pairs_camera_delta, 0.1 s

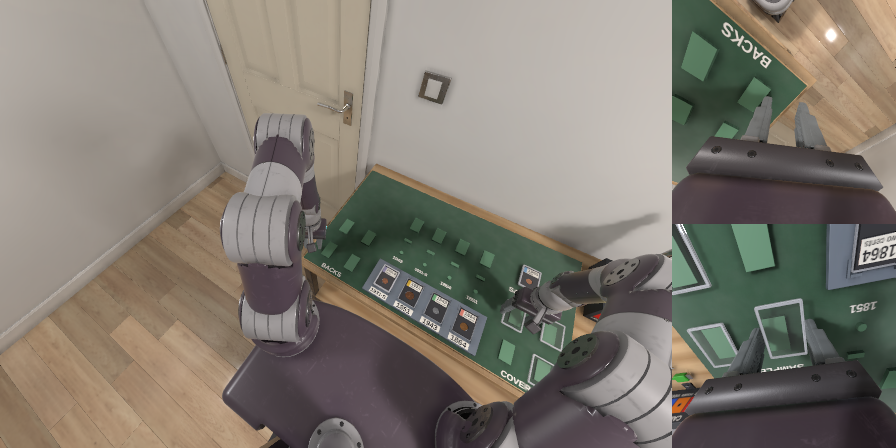R 540 272 782, 0 56 83, -84 -45 30, 58. L -77 66 879, 0 55 83, -100 -6 4, 34. Base. Head 31 56. Camera 1650, 0 -56 -83

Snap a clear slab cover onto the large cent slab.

R: position x=-38 y=-16 z=-5 grip=-2 | L: position x=+0 y=+0 z=+0 | base forward=+0 left=+0 turn_left=+0.0
